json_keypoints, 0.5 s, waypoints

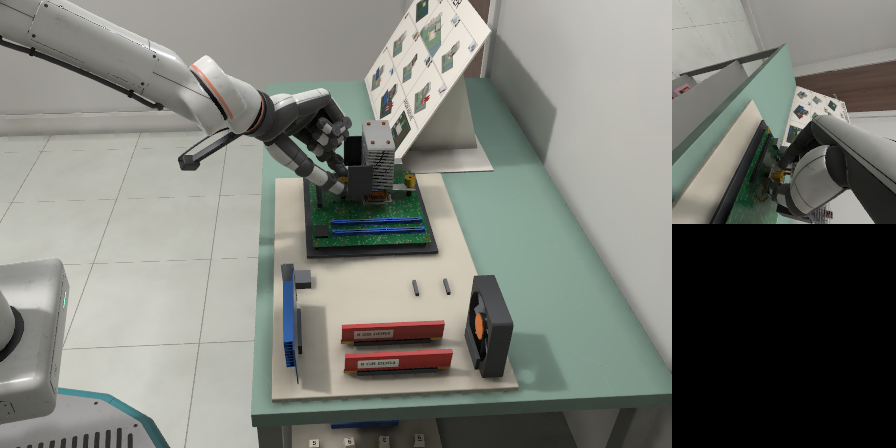R 654 96 66, 65 -22 -73, 35 94 3, 12, tips 22 42 176, 23 90 178, 9 60 97, -13 57 86, -31 58 77. Base. Camera 427 -814 644, 19 79 -58, 97 -24 0
{"arm": {"points": [576.7, 121.7, 153.6, 648.9, 81.0, 65.3, 659.8, 110.6, 66.2], "thumb": [21.7, 42.1, 176.2], "index": [22.7, 89.8, 177.7], "middle": [9.3, 60.4, 96.6], "ring": [-13.5, 56.7, 86.0], "little": [-31.5, 58.0, 77.1]}, "base": [0.0, 0.0, 0.000]}

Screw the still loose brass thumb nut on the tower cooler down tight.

{"arm": {"points": [571.5, 106.8, 159.8, 644.8, 74.5, 68.2, 652.8, 114.9, 69.6], "thumb": [21.7, 36.2, 176.2], "index": [21.7, 96.8, 177.7], "middle": [9.1, 61.6, 104.8], "ring": [-13.7, 56.8, 93.1], "little": [-29.9, 55.5, 84.5]}, "base": [-0.1, 0.0, 0.000]}
